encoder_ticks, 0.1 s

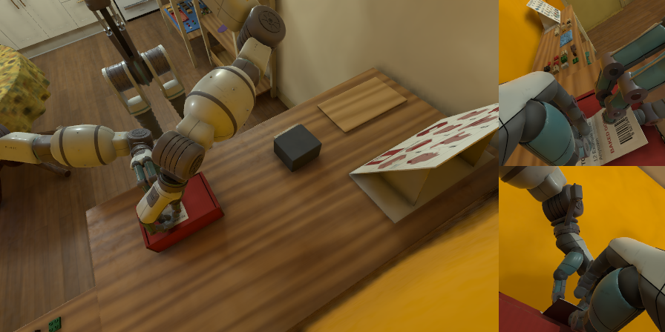R joints 31 42 -81 109 -78 -83 113, 548 -112 113, 93 -4 -38, 37 -7 93, 21, tips 22 35 154, 30 76 154, 6 77 154. L joints 60 22 -69 88 70 -59 -28, 626 -113 93, 0 1 -100, -14 99 1, 4, tips 22 -47 151, 30 -70 152, 6 -73 152. Torso joints 562. Base. Camera 952 35 688, -49 18 -85, 50 86 -11
2403,2527,1125,3293,1161,1107,3332,21,22,35,154,30,76,154,6,77,154,2729,2303,1262,3050,2850,1379,1733,4,22,-47,151,30,-70,152,6,-73,152,562,0,0,2048

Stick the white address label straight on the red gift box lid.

2397,2531,1122,3307,1153,1099,3326,19,23,37,153,30,76,154,6,77,154,2722,2303,1261,3045,2848,1389,1727,9,22,-44,152,30,-73,154,6,-74,154,561,0,0,2048
